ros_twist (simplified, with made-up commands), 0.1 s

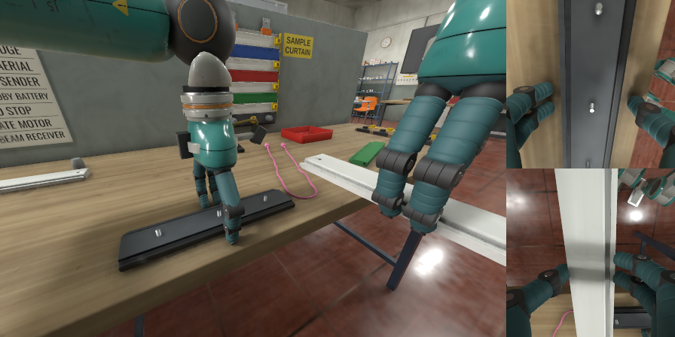R 337 -155 966, 0 -1 -100, -50 87 -1, 42, tips 0 -29 145, 12 31 146, -12 31 146. L 431 51 876, 1 -1 -100, -87 -49 0, 78, tips 0 48 145, 12 -47 147, -12 -47 146. Base. Head 0 24. Camera 200 0 1056, 91 0 -40, 0 -100 0

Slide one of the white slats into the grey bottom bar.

right_twist: {linear: {x: 0.000, y: 0.000, z: 0.000}, angular: {x: 0.00, y: 0.00, z: 0.00}}
right_gripper: {position: 0.028}
right_thumb: {thumb_x: 0.000, thumb_y: 0.000, thumb_z: 0.000}
right_index: {index_x: 0.000, index_y: 0.000, index_z: 0.000}
right_middle: {middle_x: 0.000, middle_y: 0.000, middle_z: 0.000}
left_twist: {linear: {x: 0.000, y: -0.001, z: 0.014}, angular: {x: 0.00, y: 0.00, z: 0.00}}
left_gripper: {position: 0.077}
left_thumb: {thumb_x: 0.000, thumb_y: -0.025, thumb_z: 0.000}
left_index: {index_x: 0.000, index_y: 0.024, index_z: 0.001}
left_middle: {middle_x: 0.000, middle_y: 0.024, middle_z: 0.000}
cmd_vel: {linear: {x: 0.000, y: 0.000}, angular: {z: 0.00}}
head: {pan: 0.00, tilt: 0.00}
